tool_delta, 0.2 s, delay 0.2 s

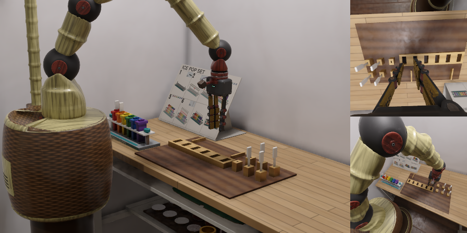R 159 597 1968, -1 100 1, -62 -1 79, 30. Base. Camera 767, 0 28 96, 100 0 0

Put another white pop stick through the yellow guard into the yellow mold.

R486401507501500500500 B500500500
